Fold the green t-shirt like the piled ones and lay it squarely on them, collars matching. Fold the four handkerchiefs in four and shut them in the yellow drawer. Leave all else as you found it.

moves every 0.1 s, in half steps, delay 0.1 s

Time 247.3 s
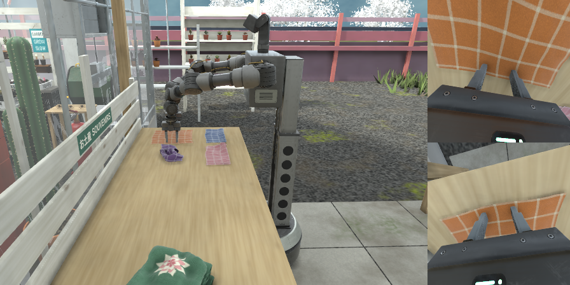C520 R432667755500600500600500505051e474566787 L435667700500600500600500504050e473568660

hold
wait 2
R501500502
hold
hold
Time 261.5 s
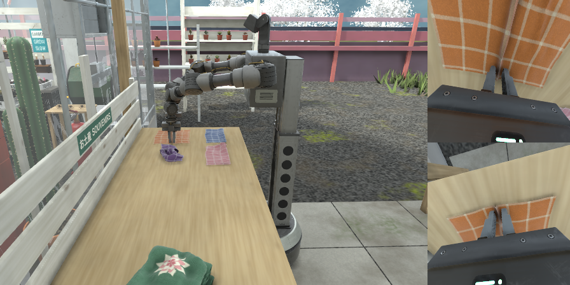C520 R432667756500600500600500505006e474567787 L435667700500600500600500505006e473569660

L500508500499500498495
hold
hold
L500506500
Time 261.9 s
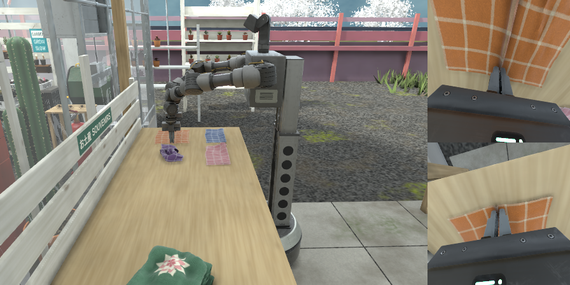C520 R432667755500600500600500504005e474567787 L435667700500600500600500505002e473569661

L500506500500500500500
L500508500
hold
hold
hold
hold
hold
L500506500
hold
L500508500
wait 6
L500506500
hold
L500508500
hold
hold
hold
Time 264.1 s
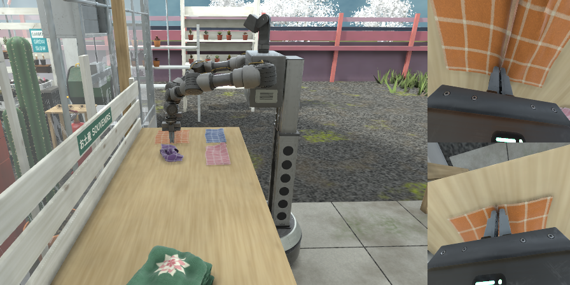C520 R432667756500600500600500504005e474567787 L435667700500600500600500505002e473569660

hold
hold
hold
L500506500
hold
L500508500
hold
hold
hold
hold
R499510503
hold
R499508503 L500506500
hold
L500508500
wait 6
R501510502
hold
hold
R499508503
hold
hold
L500506500
hold
hold
L500508500
hold
hold
R501498502 L500496500
R501484502 L500480500
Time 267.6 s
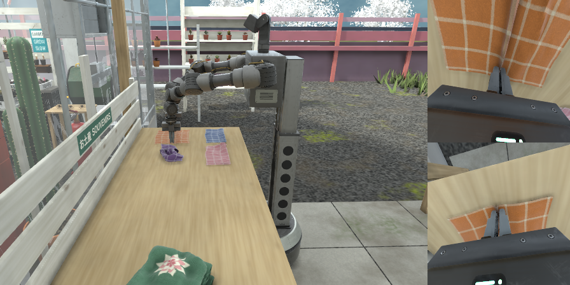C520 R432667756500600500600500505005e474567788 L435667700500600500600500505002e473569660

R500462500499500498495 L498460501
R499444498 L502444499500502500500
R502438499 L502438499
R502440499 L499438498
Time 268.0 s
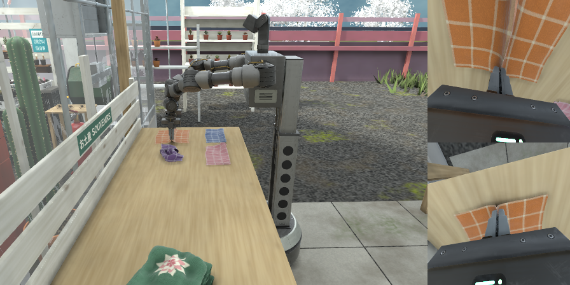C520 R432659756500600500600500505002e474560790 L435659700500600500600500504002e471561657

R500442500 L496442500500502500500
R498442501500502500500 L493442499
R496440500 L491442500
R494442501 L488442499500502500500
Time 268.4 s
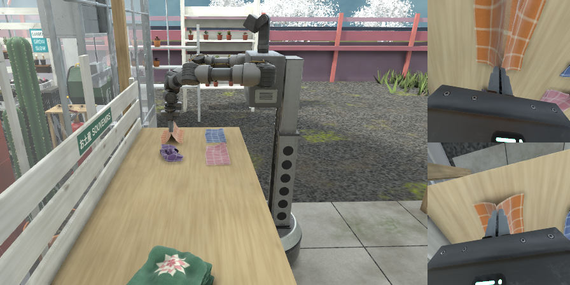C520 R432647756500600500600500504002e475553792 L434646700500600500600500503002e470552655

R488454499e498460490 L488454499
R487470499e497468488 L488470499
Re498482490 L492486501
R496496500 L496496500
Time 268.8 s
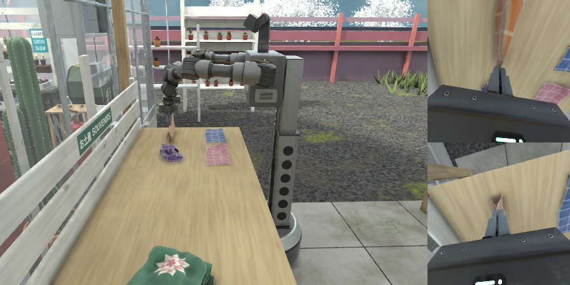C520 R430638756500600500600500504002e474547791 L432638699500600500600500503002e470548656

R500500500
hold
hold
hold
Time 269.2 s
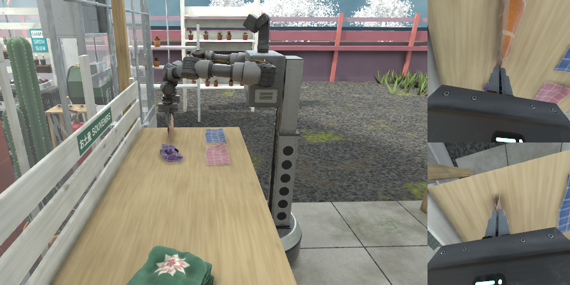C520 R430638756500600500600500504002e474547791 L431638699500600500600500503002e470548656

hold
R500502500
L499502498
hold
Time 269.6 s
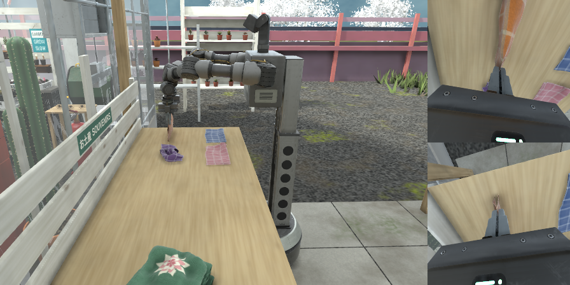C520 R430638756500600500600500504002e474547791 L431638699500600500600500503002e470548656

hold
hold
hold
hold
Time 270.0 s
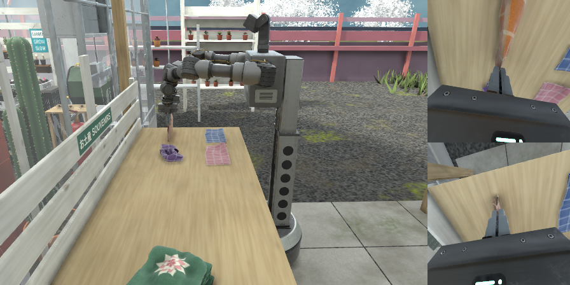C520 R430638756500600500600500504002e474547791 L431638699500600500600500503002e470548656

R509500500 L511500500
R520502500500502504500 L520502500499500503500
R532504499499502507500 L531504501500498504500
R539506500500500509500 L541506504501498506500
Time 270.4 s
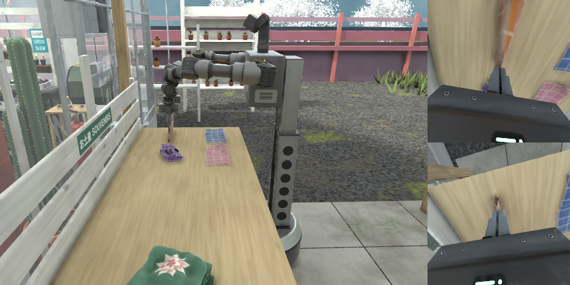C520 R432639756498600500600502503002e476547795 L434639699499600500600501503002e469548653

R542510501500500509500 L545510502500500511500
R542514501500500511500 L542512501499500513500
R539516500500500515500 L538516501500500515500
R538518501498500516500 L538518501500500515500
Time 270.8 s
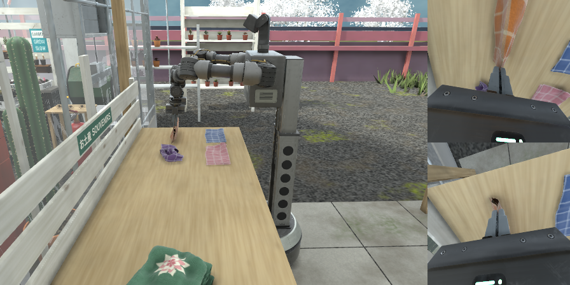C520 R441641756491600500600509503002e479549803 L442641700490600500599510503002e468548647

R536522502499500518500 L538522501498500516500
R536524502499500518500 L536522502499500518500
R535524500499500518500 L534526502499500518500
R533526501499500518500 L533526501499500518500
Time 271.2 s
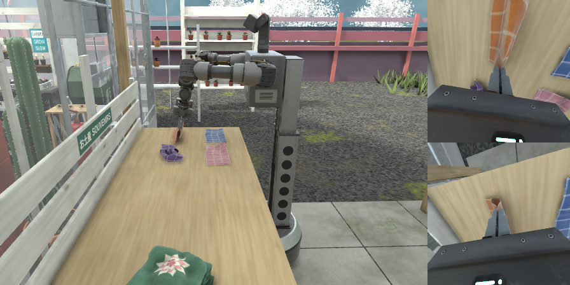C520 R448645756478598499598522503002e482553809 L450645700478598499598522503002e468551647

R531528501499500518500 L533528501499500518500
R531528501499500518500 L532528499499500518500
R531528501500500520500e507526510 L531530501500500520500
R530528500501500522500 L530528500499500522500
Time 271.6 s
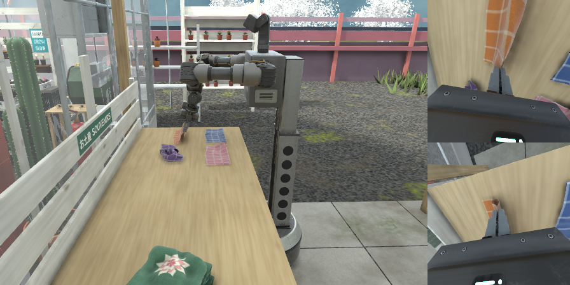C520 R454651756466594499594534502002e484559812 L456651700466594499594534503002e469555651

R530528500499500522500 L530528500499500522500
R529528500499500522500 L530528500499500522500
R529528500499500522500 L529528500499500522500
R529528500499500522500 L527528501498500521500
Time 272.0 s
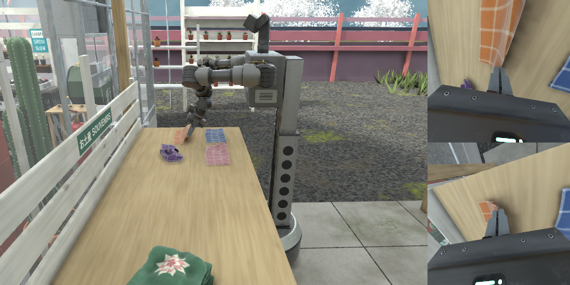C520 R460657756451587499587549502002e486568813 L463657700452587499587548503002e472562660

R529530500500500520500 L527528501497500519500
R528530499500498515500 L529528500499500518500
R523524496499498513500e534538527 L522524501500500515500e527528549
R515516500499500512514e533526529 L516518502500500511514e522516540
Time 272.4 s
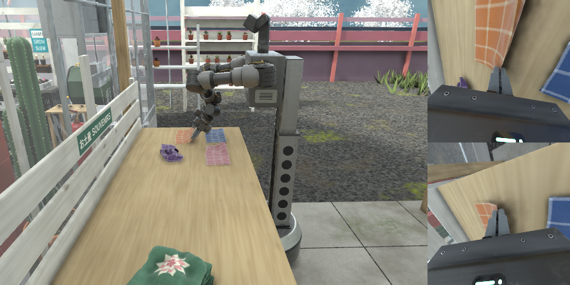C520 R466663756441581498580559503002e492578817 L468663700440580498580560503002e477569671

R508506503e524512520
Re513504510 L504502498499500503500
hold
R500498496500500500500 L499500498
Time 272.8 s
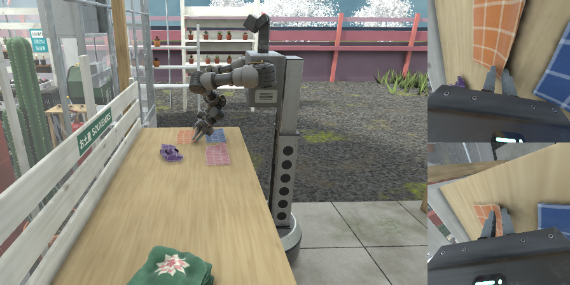C520 R468665757437578498578563502016e495579820 L470664701437578498578563502016e479570674

hold
R503498497 L500498500
R511496495499498494500e496506491 L508494499499500494500
R517490499499498487500e489504481 L515488500501500487500
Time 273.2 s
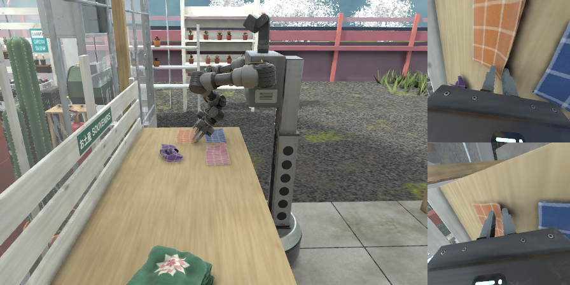C520 R468664756438578498578562502016e494580819 L470664701437578498578563502016e479569674

R519480503501500482500e473490468 L520480500501500482500e486460484
R519472503503502477500e459466462 L522474499501500478500e484442488
R514458502503502472500e456432465 L520460500500500471500e477430469
R511452504502502471500e461406476 L513452501501500469500
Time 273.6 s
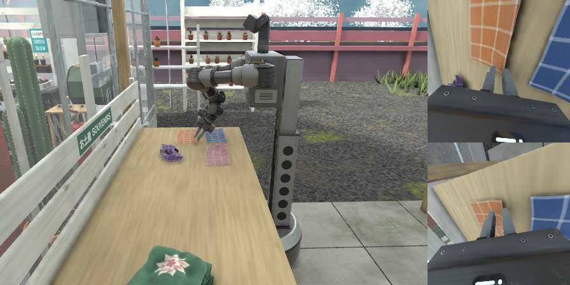C520 R472660756449586497586551503016e488574813 L474660701449586498586551503016e475559670

R506464504502502479500e476426485 L507464501502500479500
R503484501502500490500 L502484499500500491500
hold
hold
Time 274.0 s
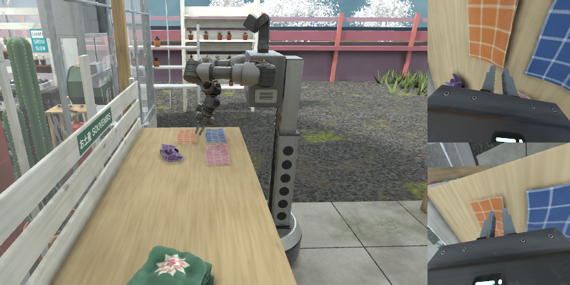C520 R473654757459591499591541503016e484564811 L475653700460592499591540503016e473553664

hold
R499484498503494497500 L500490496499502498503
R496468495506488493503 L494476487500504496507
R483454492510480489500e485432485 L483462468499508492500
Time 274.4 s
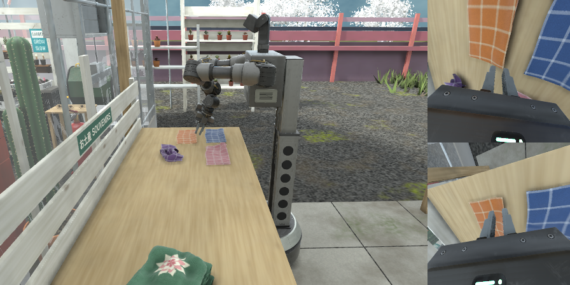C520 R473652757461592499592539506016e484561811 L475652700461592499592539502020e472551662

R475450489514472487504e483418477 L473456451498510490503
R470460487515470485500 L473464444500510489500
R475478487517470484500 L475476450500508489500
R481492491515470485500 L482484464498508490500
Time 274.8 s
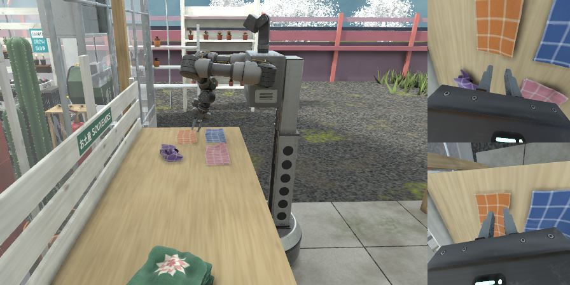C520 R468643755470595501592529526020e481549806 L470645691467594501594533496026e468544646

R488498497515470485500 L488490479498508490503
R488500499515470485500 L490494483499508492500
R488500497515470485503 L491496480499506492500
R487498495517470484500 L489496474499506492500
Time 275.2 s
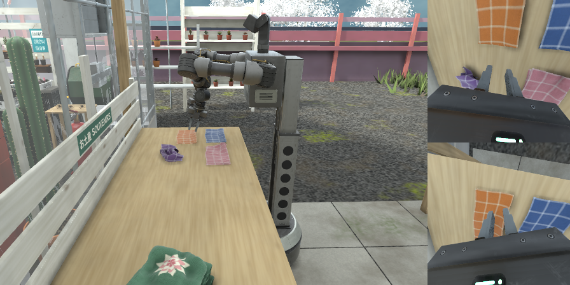C520 R465643754480598507586515548020e479547801 L467643686473596501596527490029e468542637

R484498494518470486500e481478454 L488494473499508492504
R482498495516470486500e483476453 L488494473499508492500
R482500495515470485500 L488496473499508492500
R480498496515470485500 L485496472499506492500
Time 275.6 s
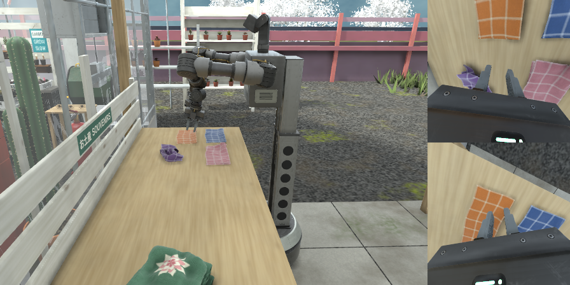C520 R462643753488598515574499567023e475543792 L465642680479598501597521485033e468541629

R480498494515470485500 L485496472499506492503
R477498493515468485500 L486496469499508492500
R477498493517470484500e486486439 L485496467499508492500
R475498494518470486500e487482431 L483494466499508492500
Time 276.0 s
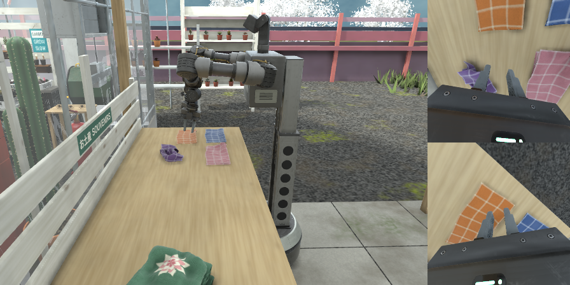C520 R457642751495597523557483581023e472541782 L462641674485599501597515479036e468540621

R474498492516470486500 L482496464499508492503
R474498492515470485500e492490433 L482496464499508492500
R473498493515470485503e494486428 L482496464499506492500
R470498492516468486500e496490423 L482496464499506492500
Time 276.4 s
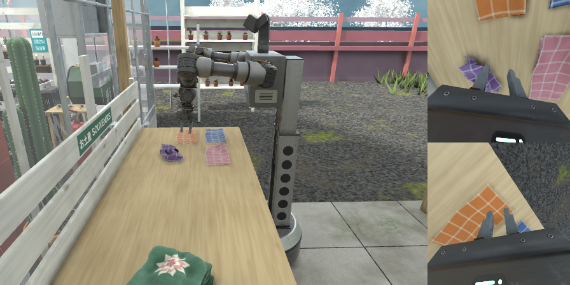C520 R452642750500594534536468588023e471539768 L458640667491600501596509474039e469539614

R470498492516468486500 L481496462499508492504
R470498492515470485500 L480496461499508492500
R471498493515472485500 L481496462499506492500
R475498494514476487500 L486498469499506494500
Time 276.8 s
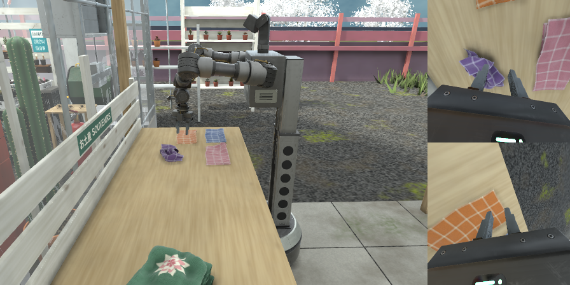C520 R446642748501590544512456589026e471540754 L454639659497600500595503469043e471539608

R482498493509482491500 L489498476500504496500
R490498498505490496500
R496500502
hold
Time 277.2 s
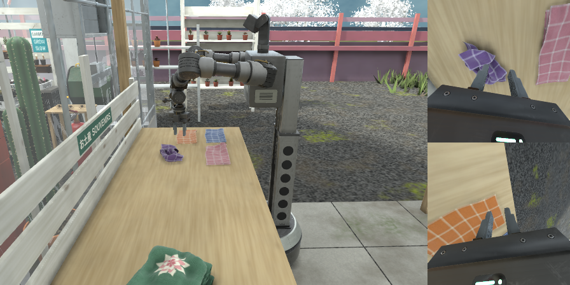C520 R442641747501587550500450587026e471541748 L452639655500600501594501467043e471538605

hold
L499500498
L499500498 B499500503
B496500511
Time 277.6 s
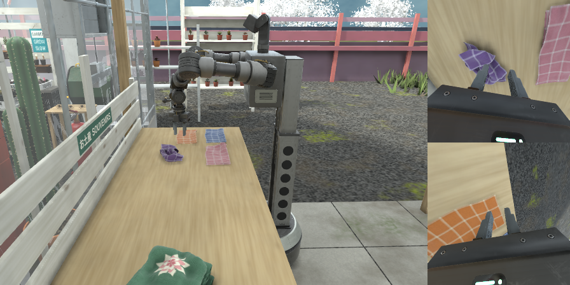C520 R442642747501587550500450587026e471541748 L452639655500600500594501467043e472539605

B491500522
R503498497 B486500535
L505498496500500500500 B482499546
R504496494501498502500 B479499556
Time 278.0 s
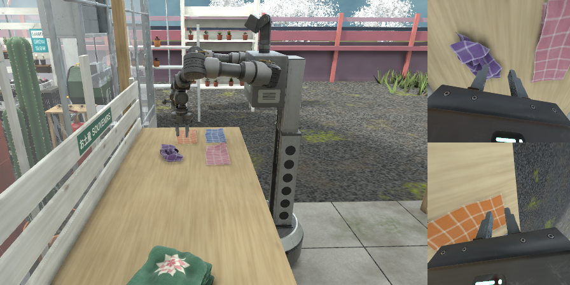C520 R443642737497587549493451587026e472541737 L460639646500600500597500474043e486539595

B475499562
L502500499 B472498569
B471498574
B470498577
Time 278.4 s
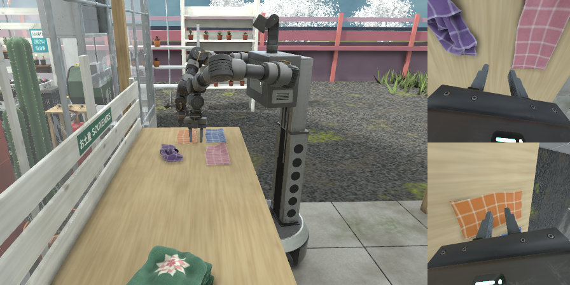C520 R449642709486587548476450583026e478541715 L484639623500600500600500493043e520539579

B469498578
R500500500 B469498578
L501498502 B470498575
B472498570
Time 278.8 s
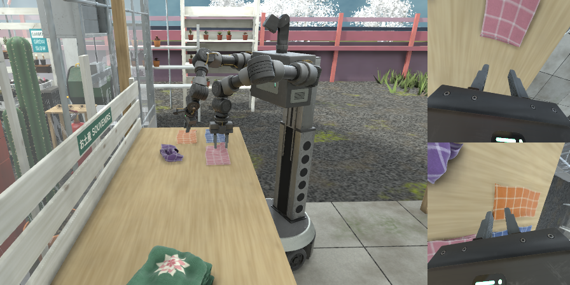C520 R463642679476587544457450575026e489541692 L516639604500600500599500517043e562539569

B475498564
B478498555
B482499545
R497502503 L496500502 B485499535
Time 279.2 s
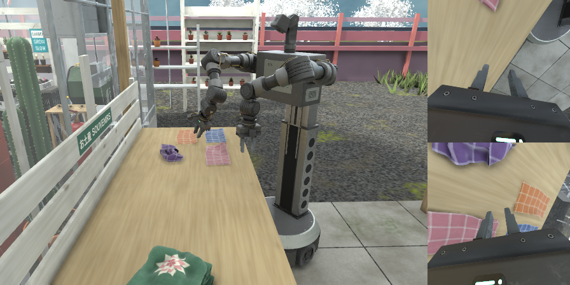C520 R479641658468587538444450566026e501541676 L546639594499600500594500535043e594539569

B490499525
R497500503 L496500502 B495499514
R495500502 L494500501 B501499507
L494502501 B508499513
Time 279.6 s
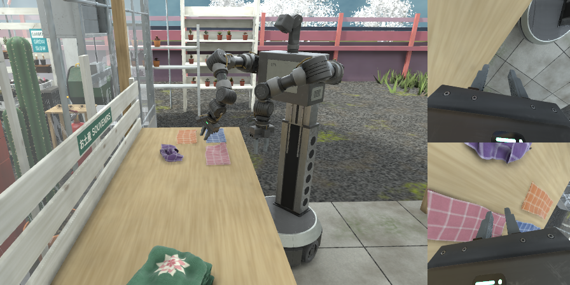C520 R485641653465587536440450562026e504541673 L556639593499600500591501541043e603538570

B516500527
R501502493 L502502495 B525500542
B533501555
B538502565
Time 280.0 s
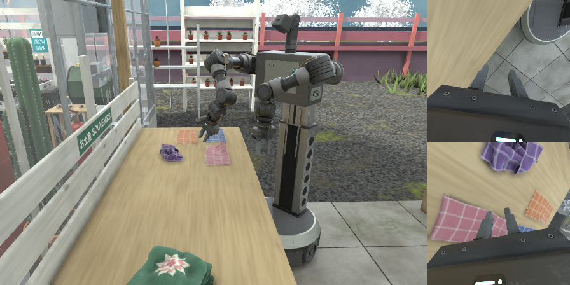C520 R484641636463587533435450557026e502541654 L559639582500600500588500548043e611538562

L501502497 B543502573
B546503576
R500500500 L501500502 B547503579
B545503576
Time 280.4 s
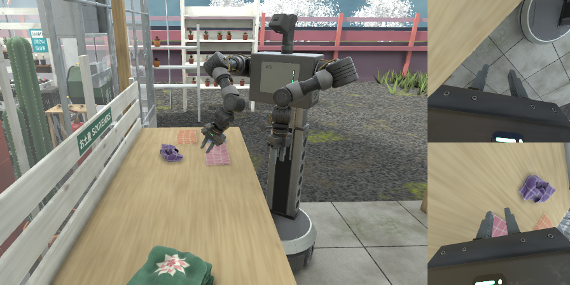C520 R490642595457587524424450542026e504541615 L575639558500600500575500566043e631538549

B544503572
B540503567
B534502556
R500498504 B527502544
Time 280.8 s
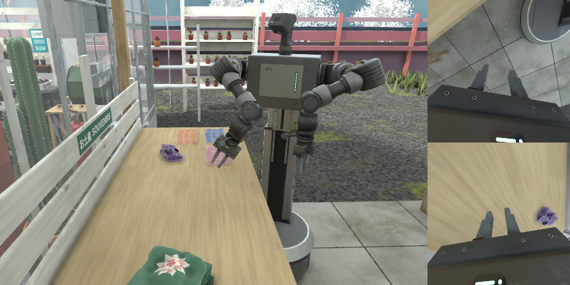C520 R505642557453587515417450526026e513541582 L595639539500600500560500580043e650539541

B519501531
R498496505 L497496503 B510501517
R496496506 L495498504 B503501502
L495496504 B501501490
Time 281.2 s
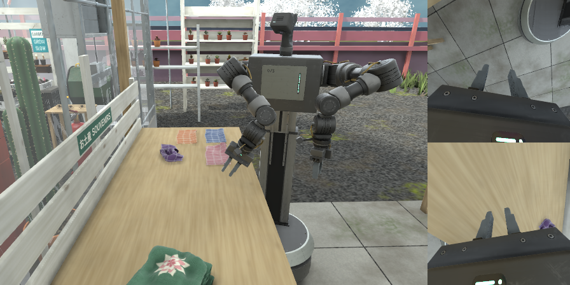C520 R512642543451587511415450519026e517541572 L604639532499600500554500584043e656539540

B503501479
R497502499 B505501469
R497504497500502500500 L497504497 B507501460
B509501451
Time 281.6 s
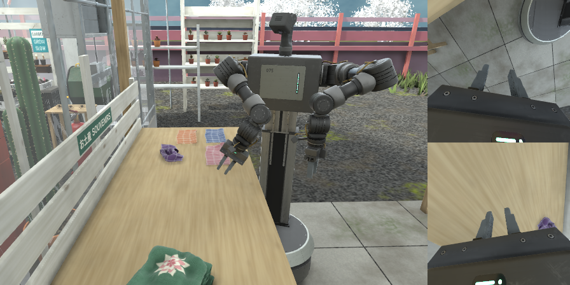C520 R503641548452587514417450525026e509541577 L594639531500600500559500580043e645539533

L496500502500502500500 B510500444
R497500503 B511500436
B512500431
B513500426
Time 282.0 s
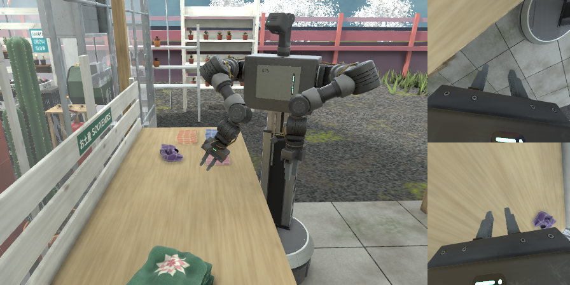C520 R482642562455587523423450539026e492541589 L569639529499600500573500568043e618539522

B513500421
B514500419
R499498503 L499498503 B515500416
B515499415
